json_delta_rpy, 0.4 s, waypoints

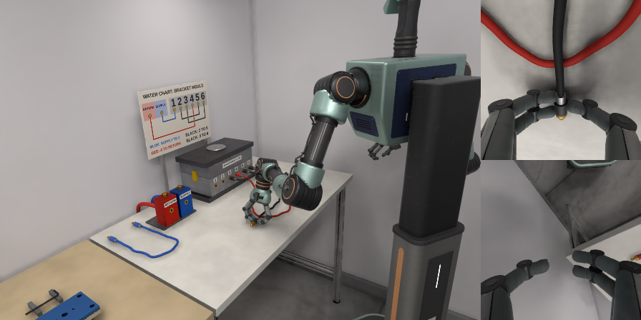R 384 -258 143, 37 -3 -93, 1 100 -3, 30, tips 0 -24 129, 12 23 130, -12 23 131. L 318 419 7, -6 28 -96, -83 -55 -11, 11, tips 0 15 129, 12 -12 130, -12 -14 130. Base. Camera -749 845 689, 89 -32 -34, -36 -93 -6

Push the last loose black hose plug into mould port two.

{"right": {"position": {"x": 0.0, "y": 0.2, "z": 0.1}, "rotation": {"roll": 0.1, "pitch": 0.0, "yaw": 0.0}, "thumb": {"thumb_x": 0.0, "thumb_y": 0.1, "thumb_z": 0.0}, "index": {"index_x": 0.0, "index_y": 0.1, "index_z": -0.3}, "middle": {"middle_x": 0.0, "middle_y": 0.4, "middle_z": 0.4}}, "left": {"position": {"x": 7.4, "y": -1.0, "z": 76.6}, "rotation": {"roll": -0.7, "pitch": -1.5, "yaw": -3.0}, "grip": 0.00, "thumb": {"thumb_x": 0.0, "thumb_y": -13.8, "thumb_z": -8.4}, "index": {"index_x": 0.0, "index_y": 10.7, "index_z": -5.5}, "middle": {"middle_x": 0.0, "middle_y": 11.3, "middle_z": -6.3}}}
